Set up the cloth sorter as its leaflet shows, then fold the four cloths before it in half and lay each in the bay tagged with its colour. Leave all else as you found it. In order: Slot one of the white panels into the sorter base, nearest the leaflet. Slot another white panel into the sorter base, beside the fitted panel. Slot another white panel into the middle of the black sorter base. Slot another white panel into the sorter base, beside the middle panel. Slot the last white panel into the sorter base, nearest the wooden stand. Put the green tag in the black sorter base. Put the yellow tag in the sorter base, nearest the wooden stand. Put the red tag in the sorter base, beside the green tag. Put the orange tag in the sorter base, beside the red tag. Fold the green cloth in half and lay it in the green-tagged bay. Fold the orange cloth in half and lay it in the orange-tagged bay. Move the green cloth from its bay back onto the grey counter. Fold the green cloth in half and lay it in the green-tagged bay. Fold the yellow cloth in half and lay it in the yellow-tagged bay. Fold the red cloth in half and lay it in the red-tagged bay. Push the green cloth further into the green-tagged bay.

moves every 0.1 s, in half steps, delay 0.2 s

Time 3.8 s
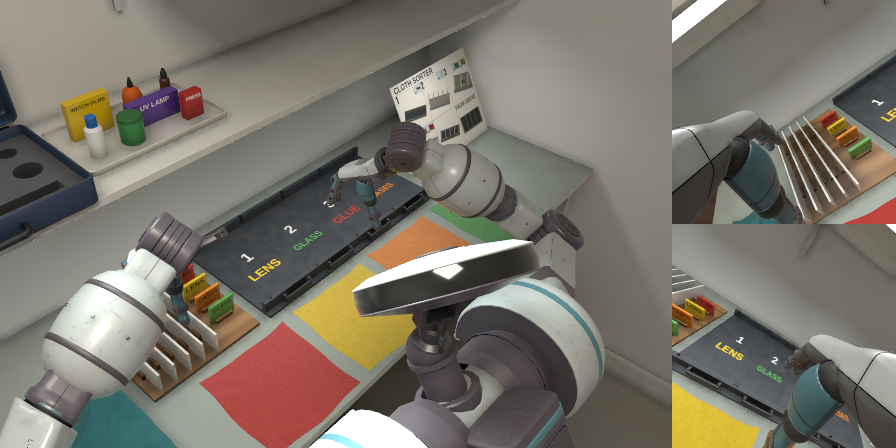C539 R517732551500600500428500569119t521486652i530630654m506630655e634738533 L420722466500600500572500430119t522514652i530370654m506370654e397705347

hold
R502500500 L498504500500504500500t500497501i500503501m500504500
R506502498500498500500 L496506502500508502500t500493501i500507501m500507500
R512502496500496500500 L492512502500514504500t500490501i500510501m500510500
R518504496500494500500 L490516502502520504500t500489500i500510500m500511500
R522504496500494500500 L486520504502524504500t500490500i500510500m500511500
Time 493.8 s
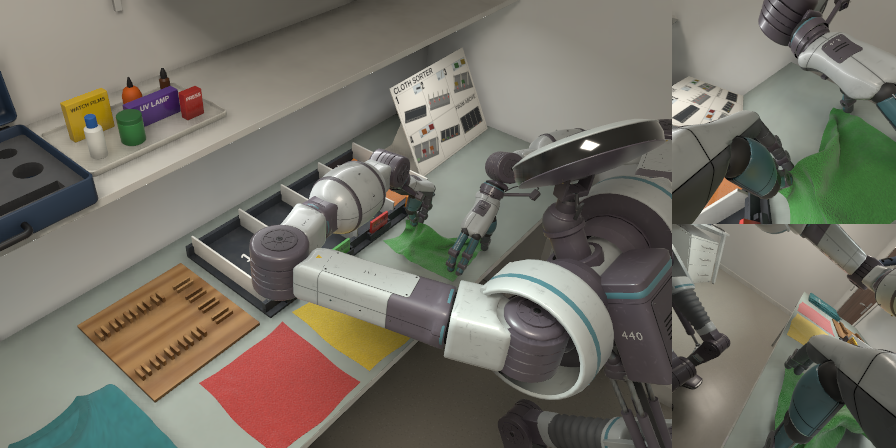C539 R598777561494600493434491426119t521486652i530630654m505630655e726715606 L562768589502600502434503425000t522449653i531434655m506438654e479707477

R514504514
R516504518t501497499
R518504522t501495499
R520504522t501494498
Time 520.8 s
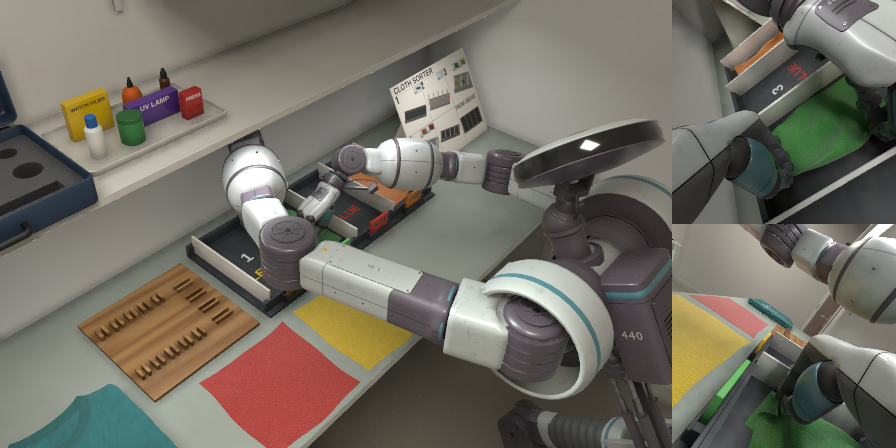C539 R488773564478594474438466430000t514551652i526560654m505564656e625743612 L457773595475595479437468429000t522449653i531434655m506438654e482707484

L500500500
hold
hold
R502494500 L500494500502500498500
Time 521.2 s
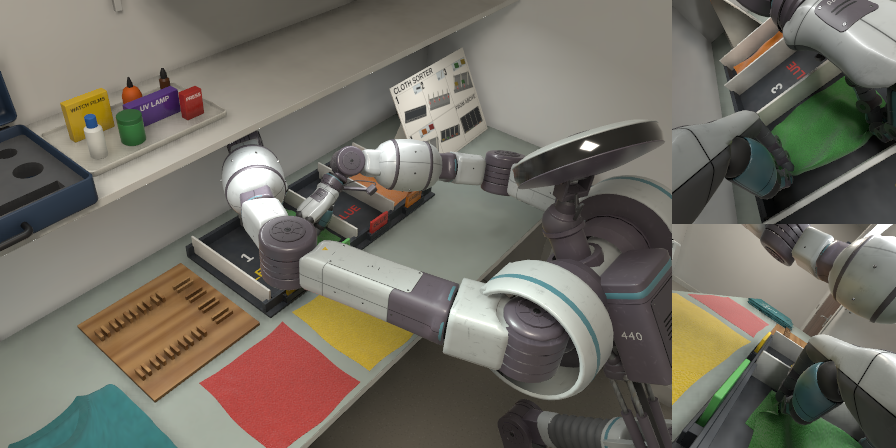C539 R488773564478594474438466430000t515551652i526560654m505564656e624743612 L456773595475595479437468429000t522449653i531434655m506438654e482707484

R502488502 L500488500504500496500
R500480502 L500478500506500494500
R500474502 L500472498508500492500
R502466502502500498500 L500466498510500490500
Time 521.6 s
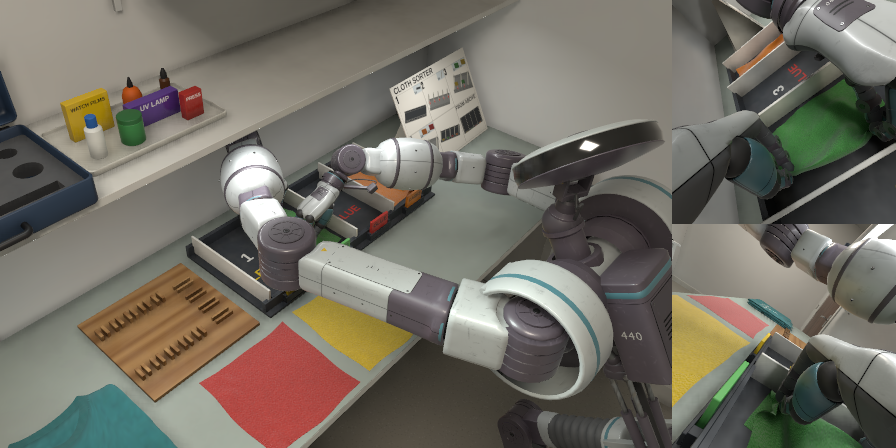C539 R488772564478594474438466430000t514551652i526560654m505564656e624743612 L456772595477595481437470428000t522449653i531434655m506438654e482707483

R502462502 L500462500514500488500
R502460500e498470508 L498460498514500486500
R500460500e496472506 L494460496514500486500
R498460498 L494462494514500486500
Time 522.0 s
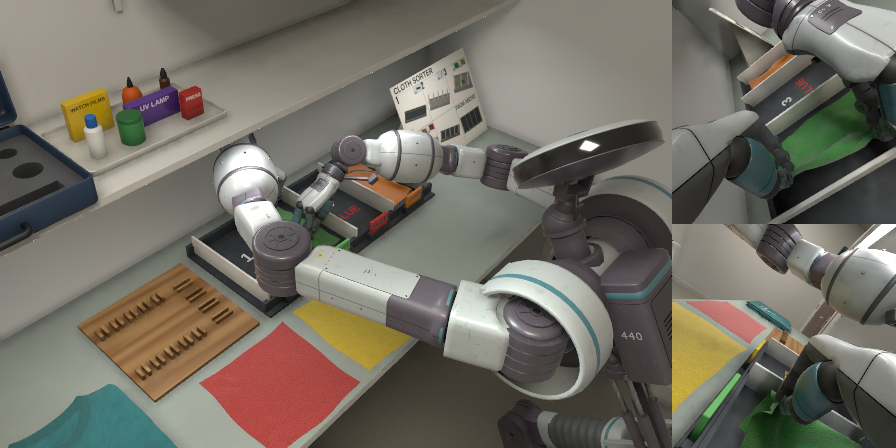C539 R488765565478594475437467429000t514551652i526560654m505564656e624740613 L457764595484598490435482426000t522449653i531434655m506438654e480707480

R496462494 L494464492514500486500
R494460494 L490464490514500486500
R492460492 L490464490514500486500e490500472
R492460492498500502500 L488466488514500488500
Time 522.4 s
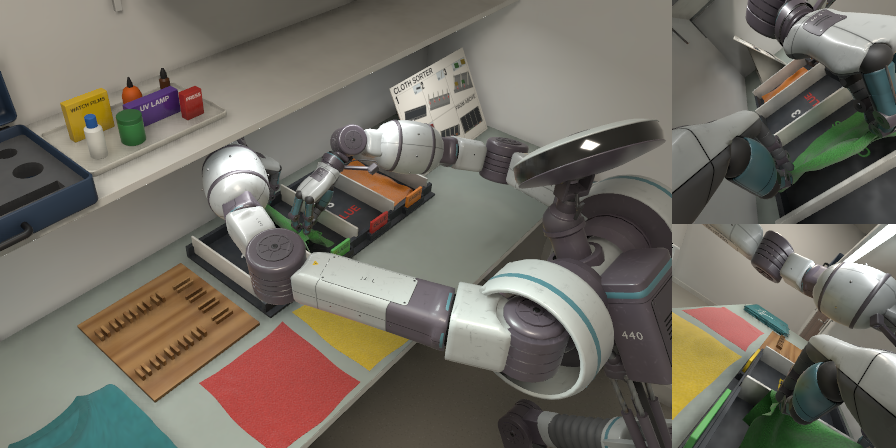C539 R488756564478594476437467429000t514551652i526560654m505564656e623735614 L456756594494600500434496425000t522449653i531434655m506438654e478707474

R492460490 L488466488514500486500
R492462490498500502500 L490466488514500486500
R490464490498500502500e490478502 L488468488514500486500
R490464490496500502500e488482500 L486470486514500486500
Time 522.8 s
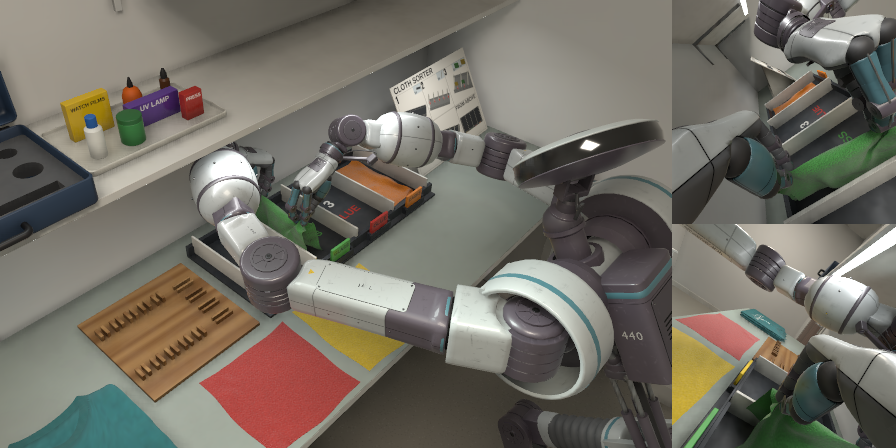C539 R486748562477594475438466429000t514551652i526560654m505564656e620731614 L454749592503599511434510425000t522449653i531434655m506438654e476708469

R488464488e486484498 L484470484514500488500
R486468484 L482470482512500488500
R482470482498500502500 L482474480510500488500
R480474478 L478480476510500490500
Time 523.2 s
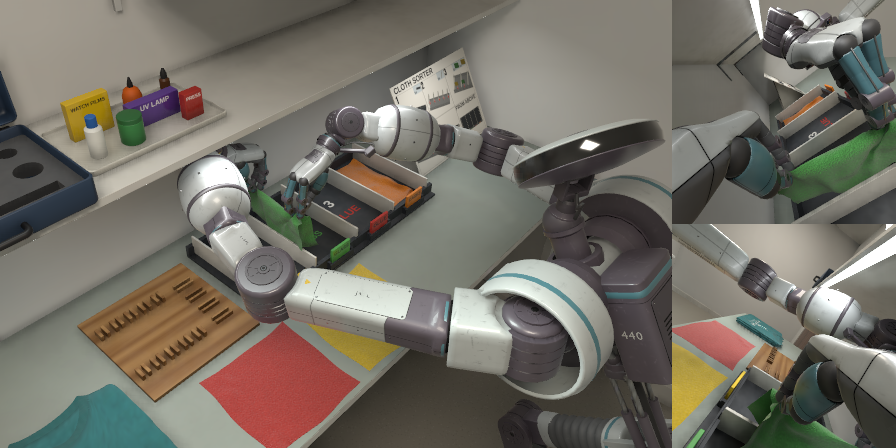C539 R484740560476593473438464430000t514551652i526560654m505564656e617728614 L452742589512597521436523427000t522449653i531434655m506439654e474710464

R476480476 L474484474508500492500
R474486474 L472490472506500494500
R472494470 L474492472504500496500e494498482
R474498470 L472496470502500498500e494494480
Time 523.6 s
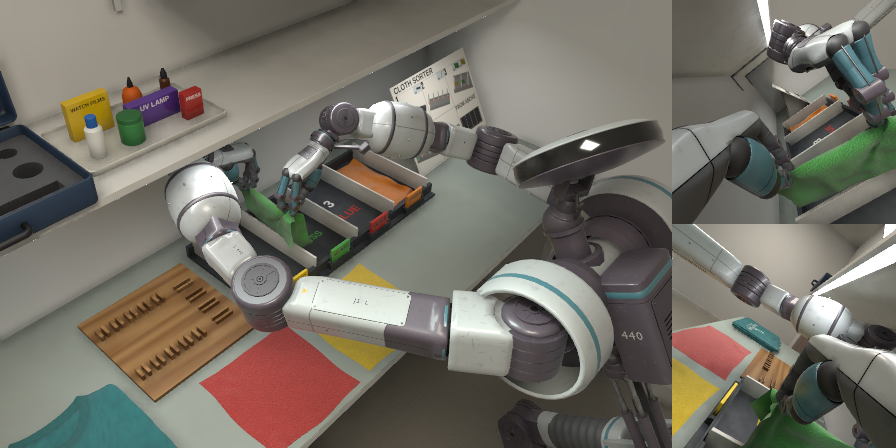C539 R479735555476593472438463430000t514551652i526560654m505564656e612725612 L447737584518595527437532429000t522449653i531434655m506439654e473712460

R474498470 L472498470
R472502472e474490488 L472504472
R472510472504500498500 L474510474
R478520476508500494500 L480518478
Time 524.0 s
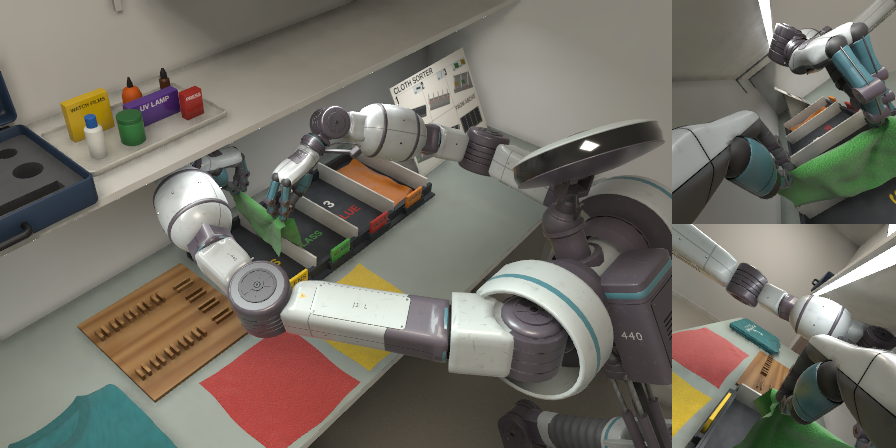C539 R474734548476593472438463430000t514551652i526560654m505564656e606724610 L442737578519594529438534430000t522449653i531434655m506439654e472712456

R484530482510502490500 L484526482498500502500
R490534490512502488500 L492530492496500504500
R496534496514500488500 L498532500496500504500
R500534500514500490500 L504530502496500502500
